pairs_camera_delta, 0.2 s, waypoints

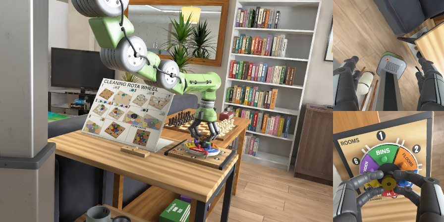R 157 129 1206, -9 98 20, 80 19 -57, 18, tips 18 -17 131, 18 17 131, -18 17 131, -18 -17 131. L -646 -41 1043, -10 97 21, 89 -1 46, 126, tips 18 74 147, 18 -74 147, -18 -74 147, -18 74 147. Base. Camera 422, 9 -97 -20

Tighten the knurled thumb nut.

R: position x=+0 y=+0 z=+1 rotation rx=+2.1 ry=-22.9 rz=-4.7 grip=-1 thumb thumb_x=+0 thumb_y=+0 thumb_z=+0 index index_x=+0 index_y=-1 index_z=+0 middle middle_x=+0 middle_y=+0 middle_z=+0 ring ring_x=+0 ring_y=+0 ring_z=+0 | L: position x=+0 y=+0 z=+0 rotation rx=-0.2 ry=+0.7 rz=-0.4 | base forward=+0 left=+0 turn_left=+0.0
